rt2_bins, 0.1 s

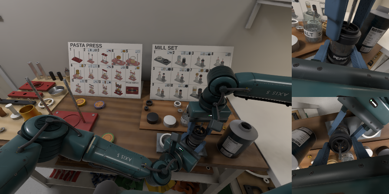R 329 -275 107, 0 0 -100, 28 96 0, 55. L 329 -275 55, 42 -89 -18, -90 -43 1, 51. Base. Camera 111 -22 493, 74 -20 -64, -26 -97 0

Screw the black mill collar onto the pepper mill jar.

0 128 128 128 128 127 84 149 128 128 128 128 128 128 160 128 128 128
